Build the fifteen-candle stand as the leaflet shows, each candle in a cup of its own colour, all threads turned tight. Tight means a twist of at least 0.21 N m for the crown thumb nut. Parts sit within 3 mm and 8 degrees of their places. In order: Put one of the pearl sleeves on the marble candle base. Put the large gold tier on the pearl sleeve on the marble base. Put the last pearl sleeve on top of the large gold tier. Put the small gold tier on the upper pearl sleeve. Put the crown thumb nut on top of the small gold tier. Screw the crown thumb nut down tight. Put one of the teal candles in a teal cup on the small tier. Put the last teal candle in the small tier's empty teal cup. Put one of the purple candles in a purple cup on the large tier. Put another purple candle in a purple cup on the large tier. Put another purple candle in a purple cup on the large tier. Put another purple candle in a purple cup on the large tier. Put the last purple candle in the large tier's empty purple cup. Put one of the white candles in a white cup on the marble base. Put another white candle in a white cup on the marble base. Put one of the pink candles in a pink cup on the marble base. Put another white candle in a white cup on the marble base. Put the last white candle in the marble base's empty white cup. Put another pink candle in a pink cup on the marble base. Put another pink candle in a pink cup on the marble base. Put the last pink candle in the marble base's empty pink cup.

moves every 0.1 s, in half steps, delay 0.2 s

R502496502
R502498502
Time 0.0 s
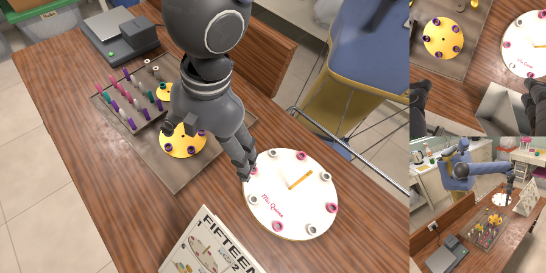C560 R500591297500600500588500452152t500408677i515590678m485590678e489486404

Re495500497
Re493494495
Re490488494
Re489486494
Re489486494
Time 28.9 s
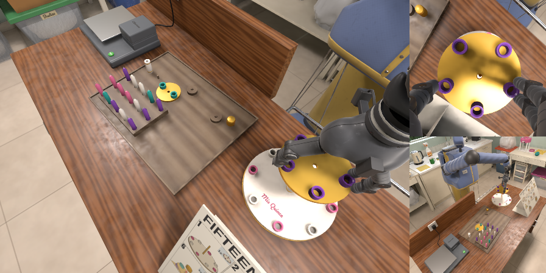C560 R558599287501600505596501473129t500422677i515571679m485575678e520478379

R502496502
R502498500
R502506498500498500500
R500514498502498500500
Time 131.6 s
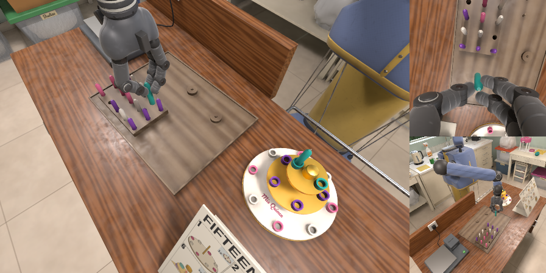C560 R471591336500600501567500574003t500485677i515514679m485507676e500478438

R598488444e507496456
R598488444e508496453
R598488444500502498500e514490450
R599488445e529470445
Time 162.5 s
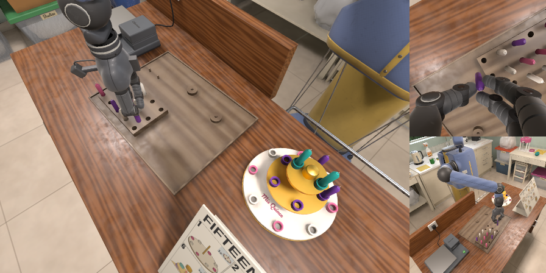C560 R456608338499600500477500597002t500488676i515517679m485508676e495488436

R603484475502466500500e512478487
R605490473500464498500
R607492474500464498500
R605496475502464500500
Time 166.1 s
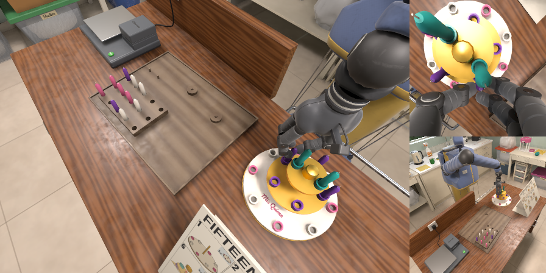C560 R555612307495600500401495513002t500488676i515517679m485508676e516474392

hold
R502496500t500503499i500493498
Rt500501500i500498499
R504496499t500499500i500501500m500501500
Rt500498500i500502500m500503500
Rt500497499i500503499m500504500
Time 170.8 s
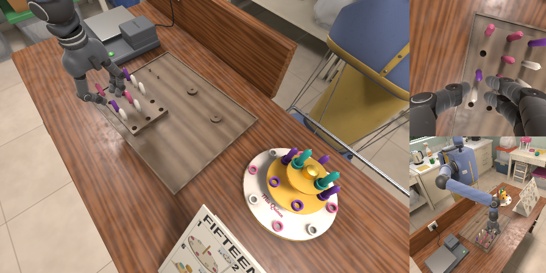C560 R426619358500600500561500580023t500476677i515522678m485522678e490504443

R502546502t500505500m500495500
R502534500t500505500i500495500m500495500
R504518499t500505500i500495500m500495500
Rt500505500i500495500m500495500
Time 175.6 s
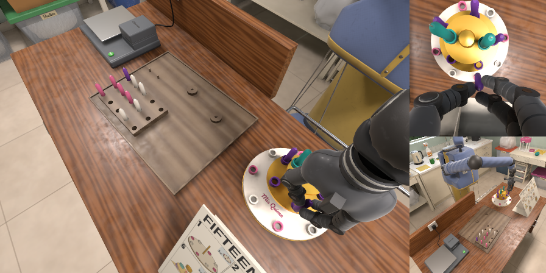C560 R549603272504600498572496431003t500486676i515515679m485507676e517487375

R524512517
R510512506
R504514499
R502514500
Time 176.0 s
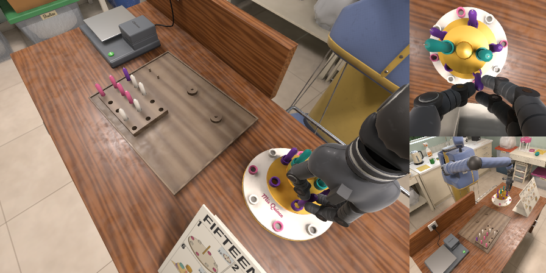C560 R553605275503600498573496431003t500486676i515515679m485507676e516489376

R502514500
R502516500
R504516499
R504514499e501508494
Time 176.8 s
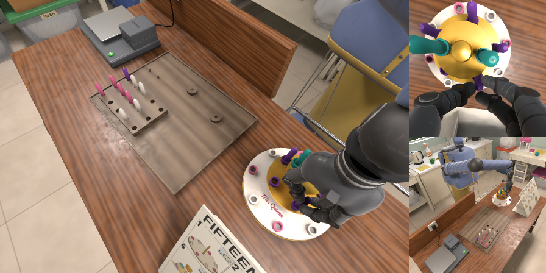C560 R554612275504600498573496431003t500486676i515515679m485507676e515492375

hold
Rt500504499
Rt500502500i500496499
R502496500t500500499i500501500
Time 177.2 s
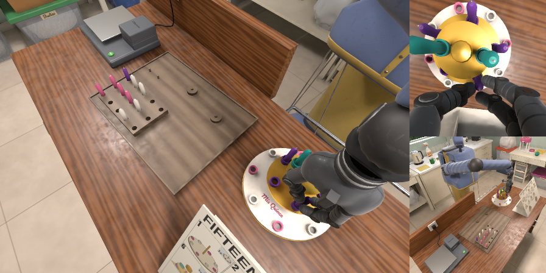C560 R554611275504600498573496431003t500486676i515515679m485507676e515492375

Rt500499500i500502500m500502500
Rt500497500i500503500m500504500
Rt500496500i500503499m500505500
Rt500492500i500506499m500511501
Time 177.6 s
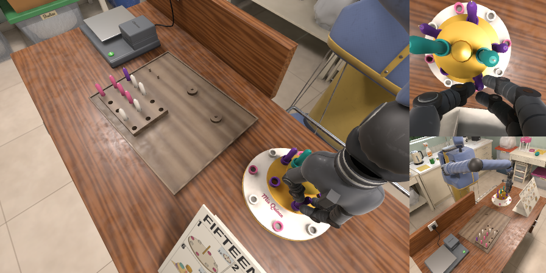C560 R553611275504600498573496431006t500484677i515518679m485508676e515492375

R502492500t500494500i500504499m500511501
R502484500
R502466502m500504501
R497448507502502500500m500502501
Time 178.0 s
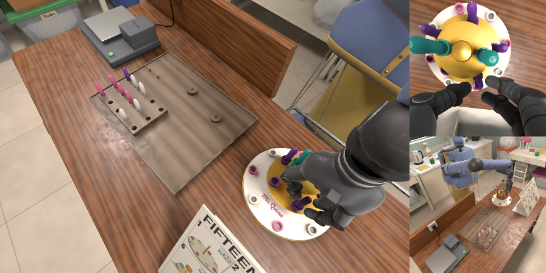C560 R553610275504600498573496431021t500477677i515522678m485520677e515491375

R480430521502508500500
R461426537502514500500e489460554
R443450556500520500500e478468568
R431480568502524500500e479464574
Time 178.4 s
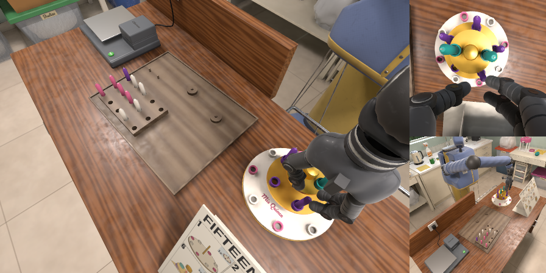C560 R549597280504600498569496427023t500477677i515522678m485521678e514484383

R426502574502526500500e476478575
R426510574502526502500e467500575
R426516574502528502500e463518572
R424516574502528502500e463520574
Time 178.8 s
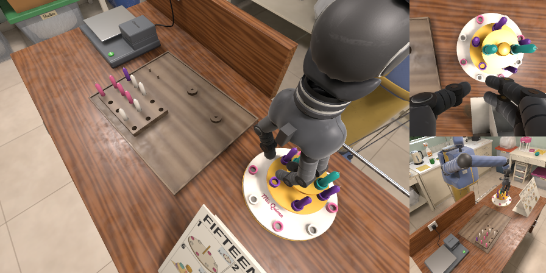C560 R533596295503600498554496416023t500477677i515522678m485522678e508479400

R426514572502526500500e467520573
R426514574502526500500e470518576
R426514574502526502500e473520573
R426514574502526502500e477520571
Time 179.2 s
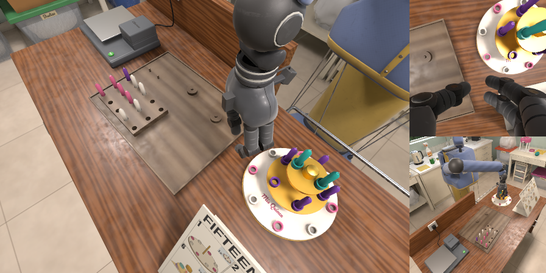C560 R516599312503600498535497407023t500477677i515522678m485522678e501483418

R426516574502526502500e479520570
R424514572502528502500e481522570
R424514574502528502500e483524569
R426514574502526502500e486522569
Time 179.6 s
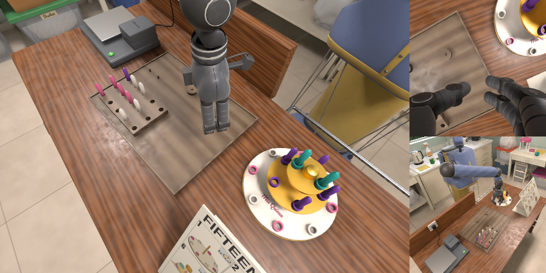C560 R499603328503600499516498401023t500477677i515522678m485522678e497487434

R426514574500526502500e488522568
R424514574502528502500e489522564
R426512572502526502500e493522559
R424514572503526503500e494522557
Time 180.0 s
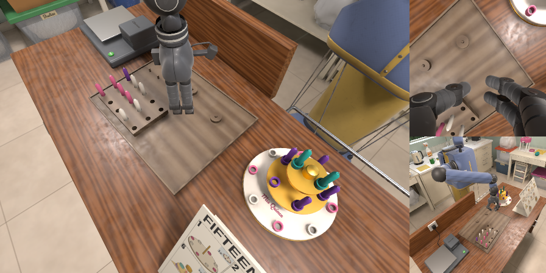C560 R482607345503600499495499400023t500477677i515522678m485522678e494491450

R426514574501526504500e496522554
R426514574500528502500e496524554
R426514574500528502500e497526550
R424514572502526502500e497524544
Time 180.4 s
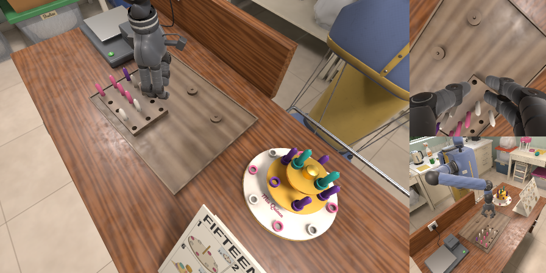C560 R465611361502600499475499403023t500477677i515522678m485522678e493495463

R424514574502526502500e498522539
R424514574502528502500
R426514574501526504500
R426514574501526504500e499524531
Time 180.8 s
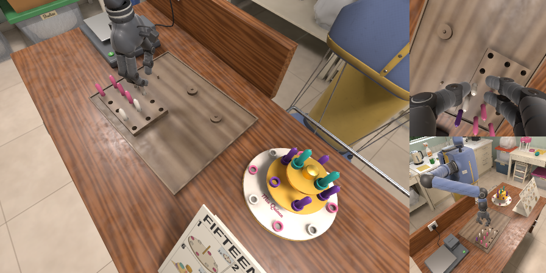C560 R448614377502600499456500410023t500477677i515522678m485522678e493500472

R428514571500526502500e499520523
R430510565500524502500
R446508553503520503500
R465504536503514503500
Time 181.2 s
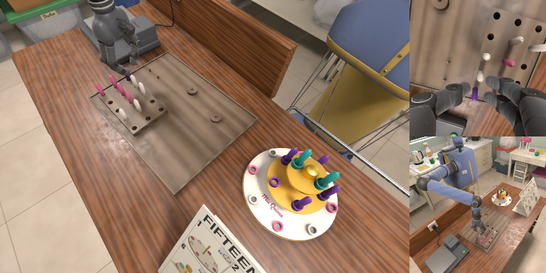C560 R431618393501600499440500420023t500477677i515522678m485522678e493504479

R483500518500506502500
hold
hold
hold
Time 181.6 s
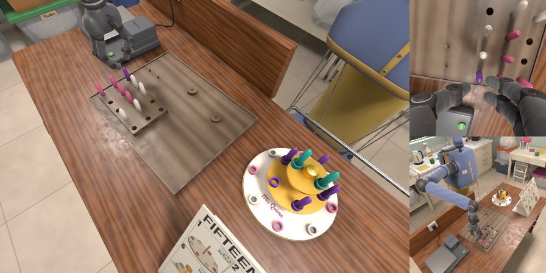C560 R426619399500600500435500424023t500477677i515522678m485522678e493506481

R502520498
R501540496t500504500i500496500m500496500
R502546498t500505500i500495500m500495500e489526486
R502534498t500505500i500495500m500495500e494514491
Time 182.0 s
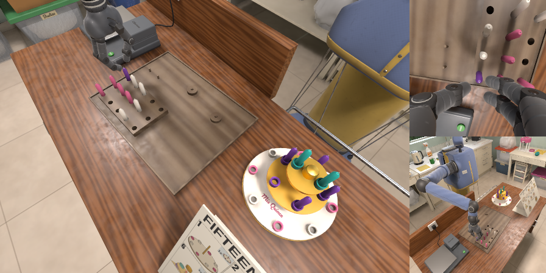C560 R426624398500600500435500424021t500478677i515521678m485521678e492508480

R504518499t500505500i500495500m500495500e495514495
Rt500505500i500495500m500495500
Rt500505500i500495500m500495500
Rt500499500i500499500m500495500
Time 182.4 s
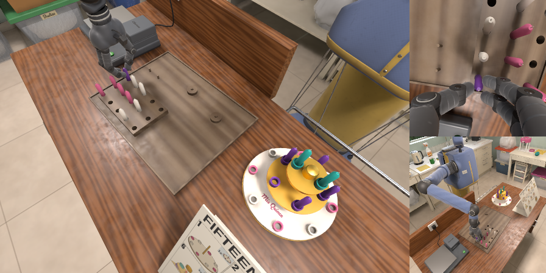C560 R426629398500600500435500424009t500484677i515516678m485514678e492510479

R502496500t500499500m500495500
Rt500502499i500498499m500499500
Rt500506498i500496499m500499499
R502492500t500509497i500494498m500497498
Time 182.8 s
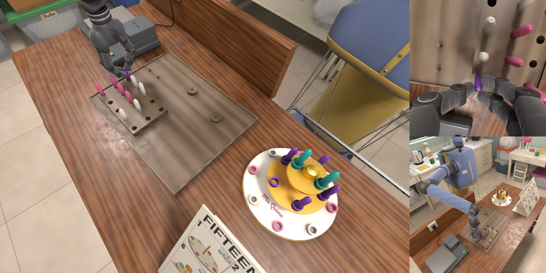C560 R426629398500600500435500424006t500484677i515515679m485509678e492510479

R502476500
R504456499t500506498i500493497m500498499
R505438497t500505498
R510426492e509466494
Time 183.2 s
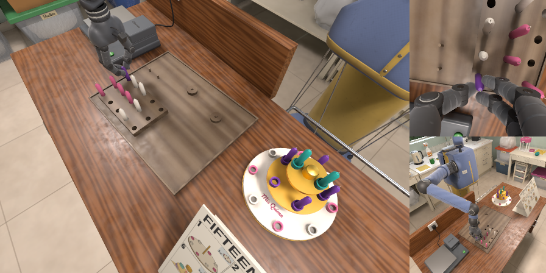C560 R426625398500600500435500424002t500487676i515516679m485507677e493508480

R524416480
R539412465502498500500
R557422451500496500500
R571440439500496500500e510454473
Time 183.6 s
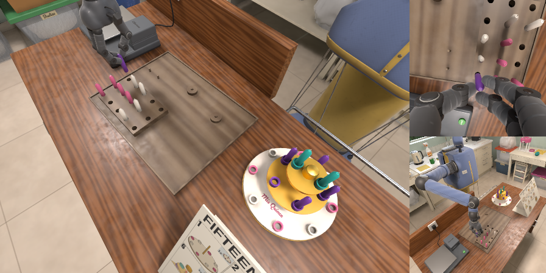C560 R430608394500600500435499424002t500487676i515516678m485507676e495500480

R577460432500496500500e512446462
R582472427500494498500e505464460
R583486429500494498500e498486464
R582494427500494498500e494496462
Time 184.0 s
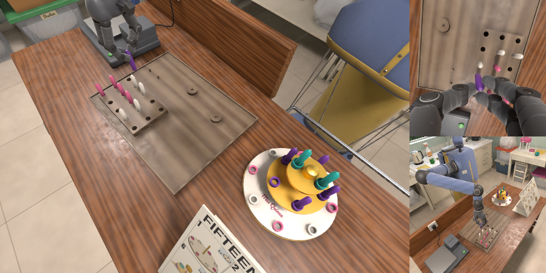C560 R446599380499600499438499421002t500487676i515516678m485507676e498489474

R584498426500494498500e493500461
R584500426498496498500e492500457
R584502426498496498500e494500454
R584502426498494500500e493502450
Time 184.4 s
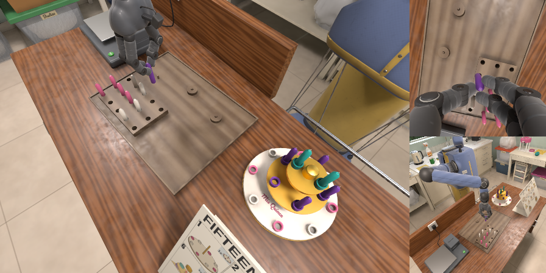C560 R463598364499600499441499419002t500487676i515516678m485507676e497487465

R584504426498494500500e494502446
R582502427498494498500e496500444
R582502427498494498500e497500439
R584502426500494498500e498502435
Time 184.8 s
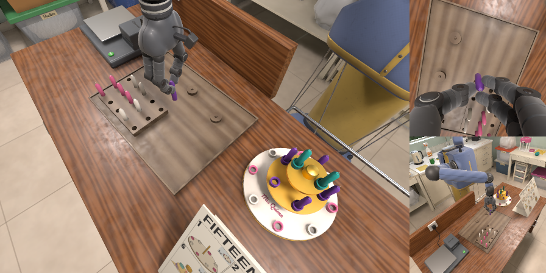C560 R481599347499600498445498417002t500487676i515516678m485507676e496486453

R584502426e499502433
R584502426498496500500e503502432
R584500426498494500500e505502429
R583502429498494500500e506502427
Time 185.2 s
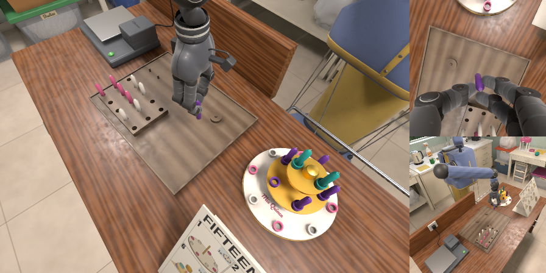C560 R499601331499600498448498415002t500487676i515516678m485507676e497485438

R582502427498494498500e508504426
R584504426498494498500e511506422
R584502426498494500500e515506419
R582500427498494500500e519504420
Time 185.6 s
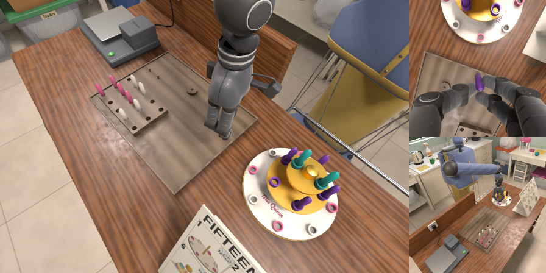C560 R516602315499600497452497412002t500487676i515516678m485507676e500484420

R583502429e521506420
R578502434498496500500e522508423
R560502448498496500500e518508441
R543500464500496498500e513508458
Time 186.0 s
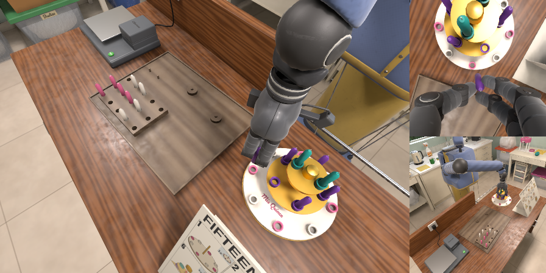C560 R533602299499600497455496411002t500487676i515516678m485507676e505484402

R522498481
hold
R502498500498500500500
hold
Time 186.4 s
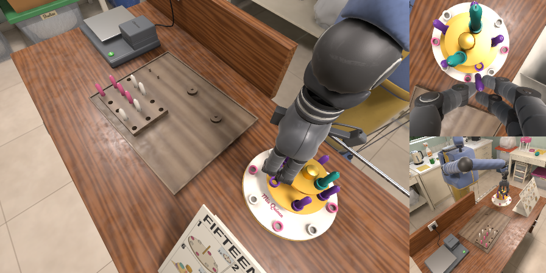C560 R539603294499600497456497410002t500487676i515516678m485507676e507485396

hold
R519504492498500498500
R531510485496500499500
R524514487
